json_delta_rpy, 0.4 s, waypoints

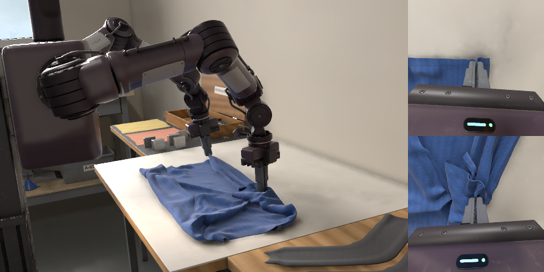R 565 -36 860, 0 0 -100, 93 38 0, 2. L 567 401 862, 15 1 -99, 99 -7 15, 3. Base. Camera 9 -1168 1307, 32 92 -22, 94 -34 -8

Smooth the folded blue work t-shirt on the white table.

{"right": {"position": {"x": 11.6, "y": -2.2, "z": 19.4}, "rotation": {"roll": -0.1, "pitch": 0.1, "yaw": -2.1}, "grip": 0.00}, "left": {"position": {"x": 0.1, "y": 0.0, "z": 0.0}, "grip": 0.05}, "base": {"forward": 0.1, "left": 0.0, "turn_left": 0.0}}
